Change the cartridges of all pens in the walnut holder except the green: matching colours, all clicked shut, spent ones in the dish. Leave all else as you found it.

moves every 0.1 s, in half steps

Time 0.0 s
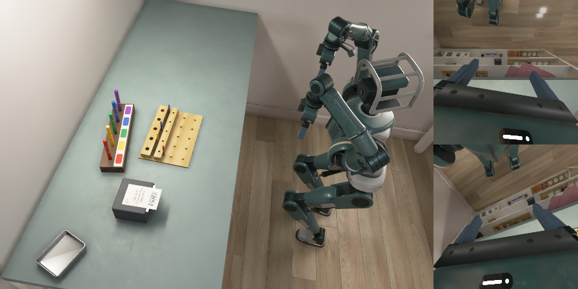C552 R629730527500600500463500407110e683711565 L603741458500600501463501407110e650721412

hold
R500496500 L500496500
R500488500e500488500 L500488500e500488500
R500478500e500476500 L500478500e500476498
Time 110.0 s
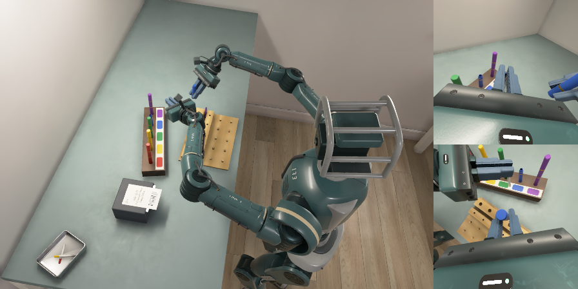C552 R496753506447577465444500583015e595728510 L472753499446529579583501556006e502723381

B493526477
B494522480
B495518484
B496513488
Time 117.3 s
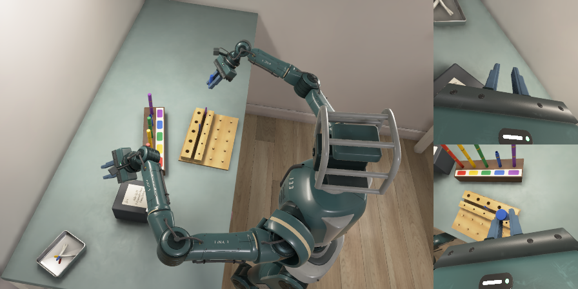C552 R513754523441577477463500593015e611729504 L423755413424563513477455586026e489722334

L557498597489524511500e499490554
L563498595489524511500
L571498586488524509500
L576498580488524509500
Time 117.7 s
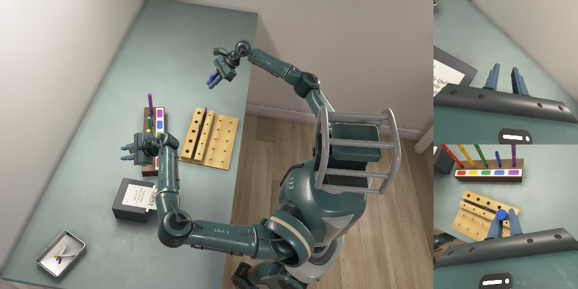C552 R513754523441577477463500593015e611729504 L437755433422559521496461592026e489720346

L582498576489524511500
L586500576489524511500e509488552
L586500574489524511500e513484555
L584502574489524511500e515486557
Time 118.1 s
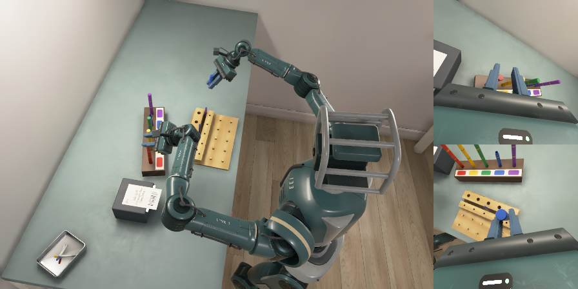C552 R513754523441577477463500593015e611728504 L455755448422555530515470594026e491718357

L586512572489524511500
L584524572488524509500
L584538570488524509500
L580544570488522509500
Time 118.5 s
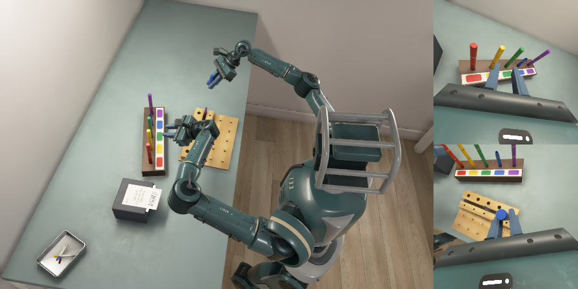C552 R513754523441577477463500593015e611728504 L473759463424552539533480592026e494718370

L580546568488522509500
L580544568489522511500e534512566
L582548566491524511500e538512566
L580546566490522509500e539520564
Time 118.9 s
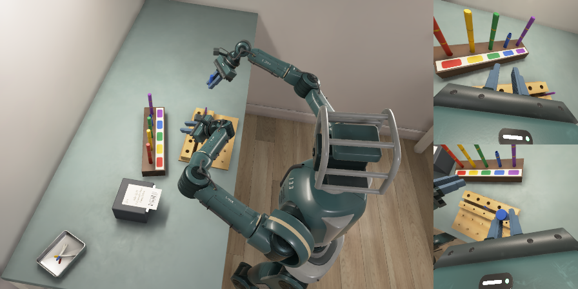C552 R513754523441577477463500593015e611729504 L490769478427550547549490587026e502721385

L578546566488522509500
R500500500 L575544562490520509500
L559532547492516506500
L538520530496512504500
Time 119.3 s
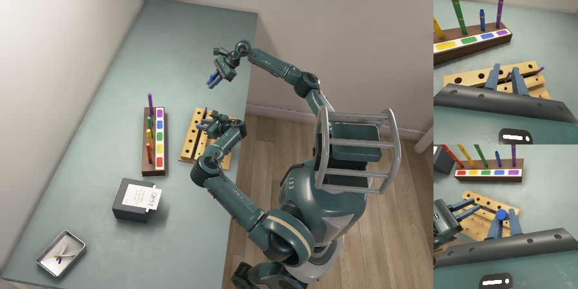C552 R513754523441577477463500593015e611728504 L506778490431549553561499579026e510727397

L517510515498506502500
hold
hold
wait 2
L496502500
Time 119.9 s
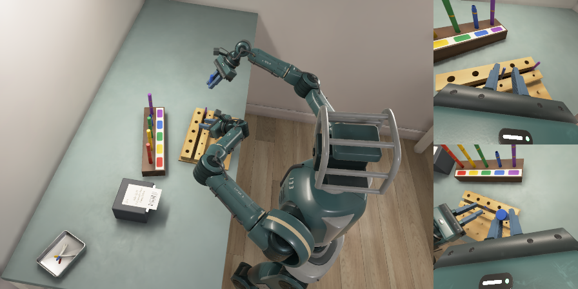C552 R513753523441577477463500593015e611728504 L508779492432549555563501578026e512728398

L492508504
L486514509
L485518513
L483522513
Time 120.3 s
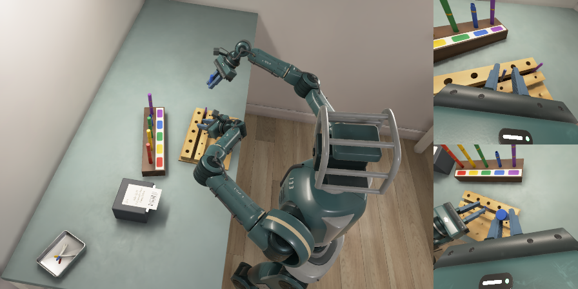C552 R513754523441577477463500593015e611728504 L505782494432549555563500578026e512730399

L483522513
L487516511
L492510506
hold
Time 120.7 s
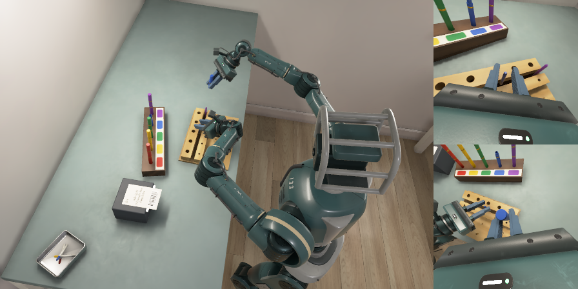C552 R513754523441577477463500593015e611728504 L503785496432549555563500578026e513733400

hold
hold
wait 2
L498500500500500500480
hold
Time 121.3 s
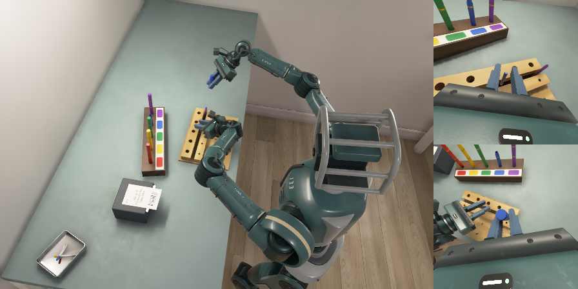C552 R513753523441577477463500593015e611728504 L502785496432549555563500578018e513733400

L500500500
hold
hold
hold
L500500502500500500497
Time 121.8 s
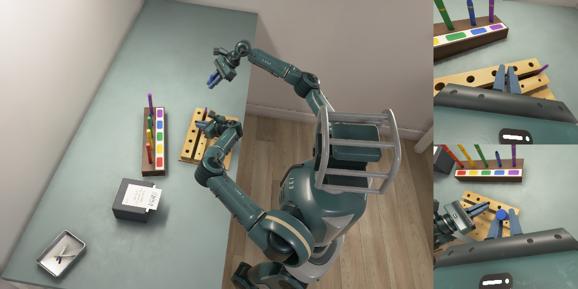C552 R513754523441577477463500593015e611728504 L502785496432549555563500578006e513733400

hold
L500500500
L500500500500500500506
hold
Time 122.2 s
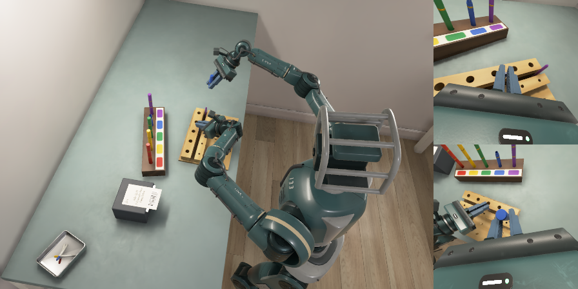C552 R513753523441577477463500593015e611728504 L502785496432549555563500578006e513733400

L500500500
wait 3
L500490500
L500478500
L500462500
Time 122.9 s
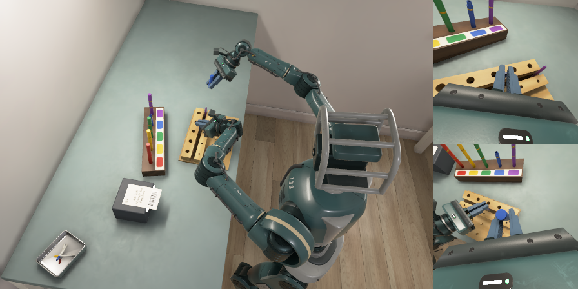C552 R513754523441577477463500593015e611728504 L503783496432549555563500578006e513732400

L500454498
L500458500
L500472500
L500484502e502484498
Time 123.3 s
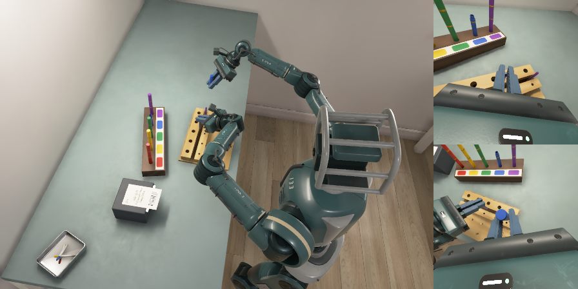C552 R513753523441577477463500593015e611728504 L502775496432549555563501578006e512727398

hold
hold
hold
B500499501
B501496504
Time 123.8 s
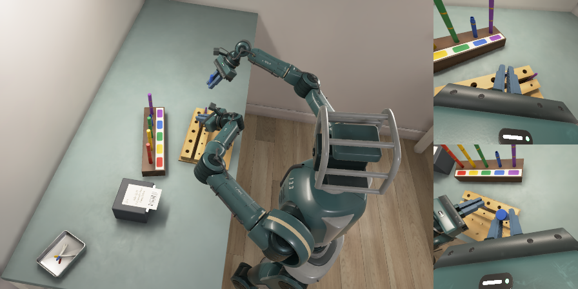C552 R513753523441577477463500593015e611729504 L502774496432549555563500578006e513726399

B503491508
B505487512
B506483516
B507479520
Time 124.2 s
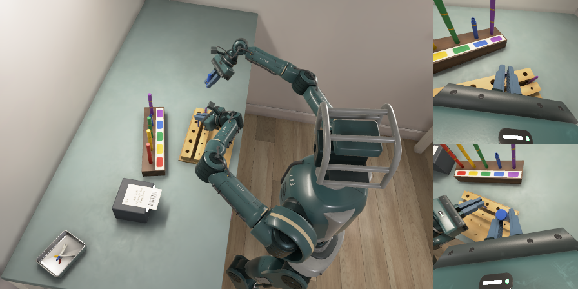C552 R510754525442577475460500592015e608728509 L500774497431549552560500580006e514726400

B508475523
L500500500 B509472526
B510469529
B511466531
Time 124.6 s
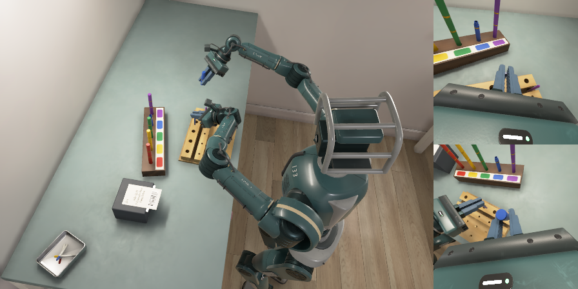C552 R503753528444577470453500588015e603728520 L496774500427549547554501584006e517726404

B512464533
B513463535
B513463536
B513462536
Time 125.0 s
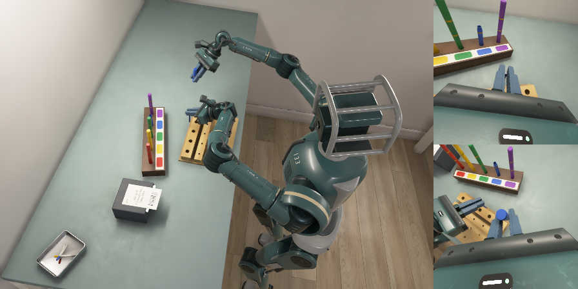C552 R494754532447577465444500583015e594728534 L489774503422549539545501589006e520726410

B513462536
B513462536
B513463535
B512465533
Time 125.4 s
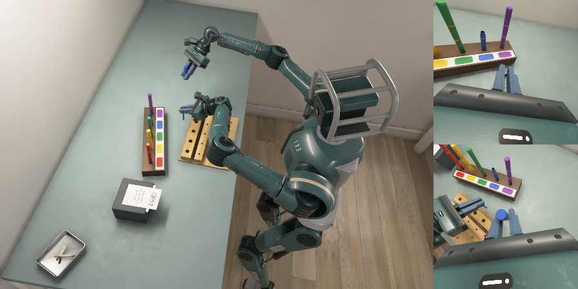C552 R484754535451577459436500577015e583728547 L482774506419549531536501593006e522726417

B511467531
B510470528
B509473525
B508477522
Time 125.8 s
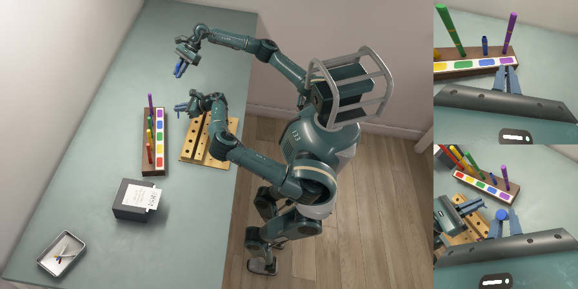C552 R476754537455577455430500571015e573728557 L477774508416549524528501596006e524726422

B507480519
B505484515
B504488511
B502492507
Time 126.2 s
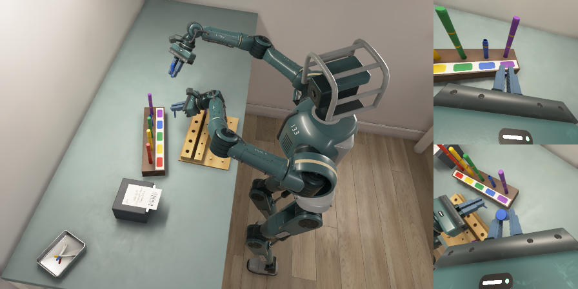C552 R471754538457577453426500568015e567729563 L473774508415549520523501597006e525726425

hold
hold
hold
hold
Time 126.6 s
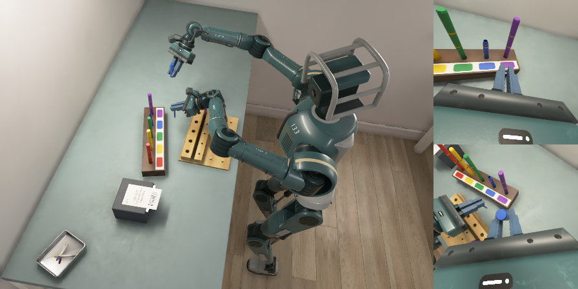C552 R470753537457577453426500567015e567729563 L473774508415549519523501597006e525726425

hold
R499500490500498500500 L492490496500504500500
R499500476500496500500 L480478493500508500500
R496500454500492500500 L463460486500514500500
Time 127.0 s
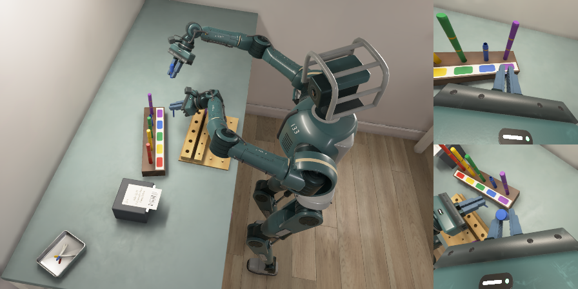C552 R470753535458577452425500566015e566729563 L471772508416549522525501597006e524725423

R493500438500488500500 L449446481500522500500
R492500426500486500500 L439442475500528500500
R494500426500486500500 L433448474500530500500
R495500440500488500500 L433462474500528500500
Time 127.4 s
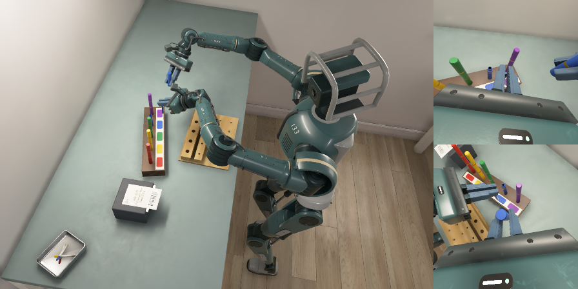C552 R469754521462577449419500559015e562728558 L459761503421550536542501591006e522720412

R496500458500492500500 L439478477500526498500
R499500478 L455494484500520500500
R500500492500498500500 L471500489500512500500
L488500495500506500500
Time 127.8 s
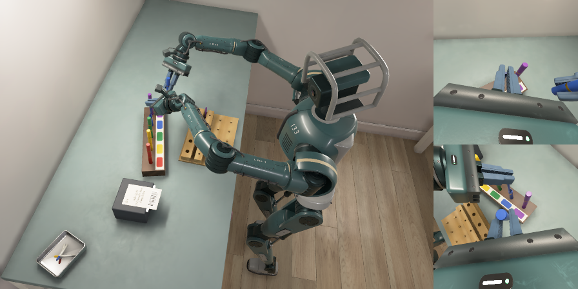C552 R468754515464577447417500556015e560728555 L449759500428550548555501583006e521721406

hold
hold
hold
hold
L500504502
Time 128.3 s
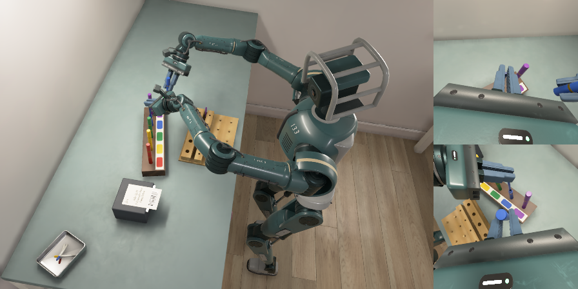C552 R468754515465577447417500556015e560728555 L448758499428550548556501583006e521721406

L500506502
L500514500
L500520500
L500520500
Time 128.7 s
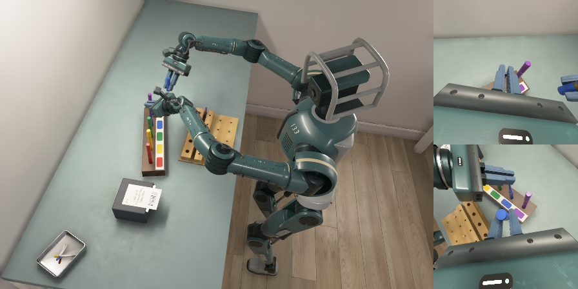C552 R468754515465577447417500556015e560728555 L448762500428550548556501583006e520723406

L500514500
hold
hold
hold
L500510500
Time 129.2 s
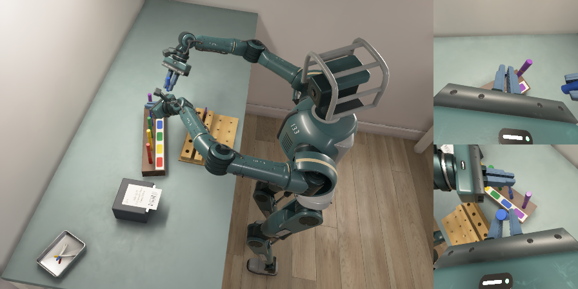C552 R468754515465577447417500556015e560728555 L448763500428550548556501583006e520724406

L500522500
L500540500
L500548500
L500544500
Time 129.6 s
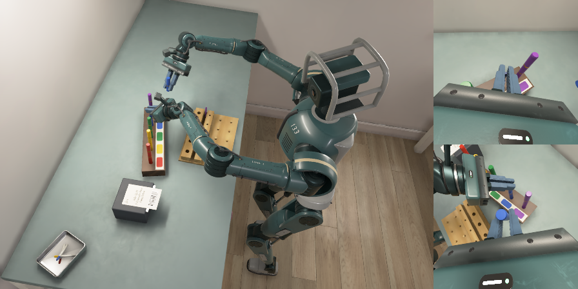C552 R468754515465577447417500556015e560728555 L448770500428550548556501583006e520728406

L500530500
L500514500
hold
hold
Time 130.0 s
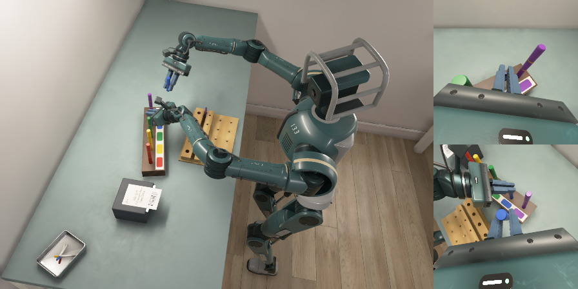C552 R468754515465577447417500556015e560728555 L448774500428550548556501583006e520730406

L500500500500500500524
hold
hold
hold
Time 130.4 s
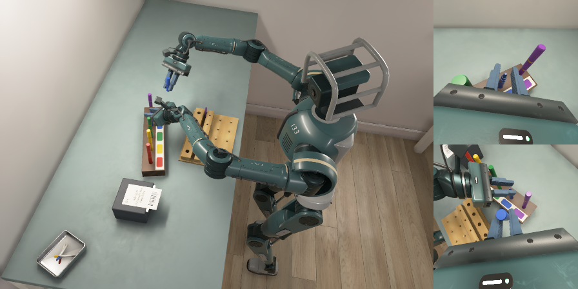C552 R468754515465577447417500556015e560728555 L448774500428550548556501583029e520730406

hold
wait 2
R500500498500502500500
R498502494500504500500 L504500498e500494498
R491508484502510500500 L514502491500500502500e499496484
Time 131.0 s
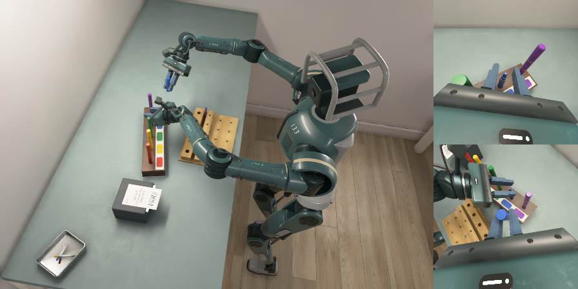C552 R468754515464577448418500557015e560728555 L448774499428550548556501583030e520730406

R485516473504518498500 L527506483502500506500e496502470
R478528459504526496500 L537518474507500512500
R475536453506530496500 L542524470511500515500
R475540453506530496500 L533526476515500519500
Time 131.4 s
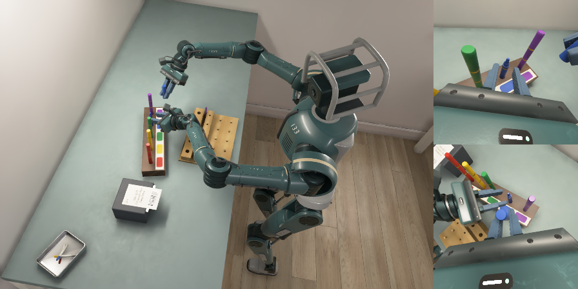C552 R464759507458580457428500570015e558728552 L456777495425543550556501583030e519734397

R478536457506528496500 L521524487515500521500
R482528469504522496500 L510520495511500515500
R489516481502514498500 L502510500505500510500
R496506492
